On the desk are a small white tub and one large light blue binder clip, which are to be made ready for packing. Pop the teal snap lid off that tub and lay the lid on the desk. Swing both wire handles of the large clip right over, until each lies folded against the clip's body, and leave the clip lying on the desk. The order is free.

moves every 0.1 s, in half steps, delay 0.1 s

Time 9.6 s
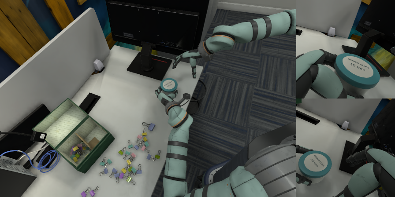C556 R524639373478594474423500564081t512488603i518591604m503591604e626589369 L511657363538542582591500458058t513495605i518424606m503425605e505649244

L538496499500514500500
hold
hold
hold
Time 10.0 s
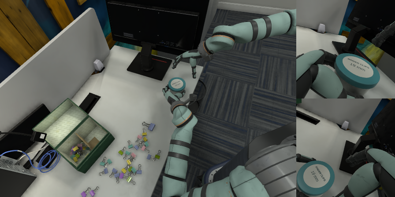C556 R524639372478594474423500564081t512488603i518591604m503591604e626589369 L516657363543542580588500453058t513495605i518424606m503425605e503648244

hold
hold
L503496499
L504498500
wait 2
R493506489502500501500
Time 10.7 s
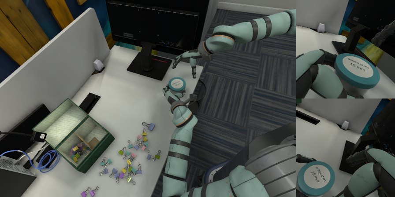C556 R524639372478594474423500564081t512488603i518591604m503591604e626589369 L516657363543542580588500453058t513495605i518424606m503425605e504648245

R481516477503500502500
R473526467505500503500 L501496498
R470532464504500505500
R480532472
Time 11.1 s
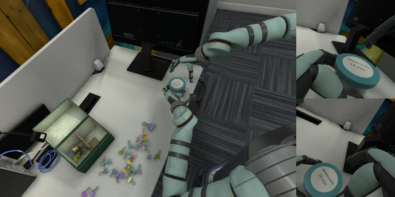C556 R519644367476594476423497564081t512488603i518591604m503591604e620592365 L516657363543542580588500453058t513495605i518424606m503425605e503648245

R489528484t500504501i500497501m500498501
R496526491502500501500t500506502i500495502m500496501
R500524493m500496501
R502512497t500502501m500496501
